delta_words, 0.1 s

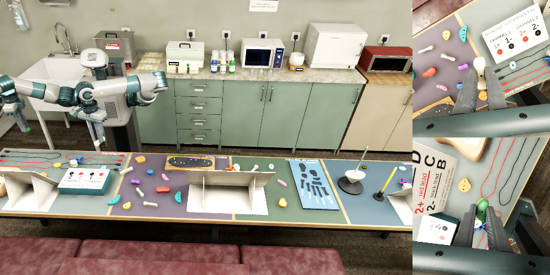R -956 876 1199, 0 100 0, -19 0 98, 19. L -507 831 1052, 0 100 0, -94 0 35, 15. Base. Camera 1178, 1 61 79, 100 -2 0

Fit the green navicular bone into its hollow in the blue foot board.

R up 13 close 19 L up 13 away 1 close 15
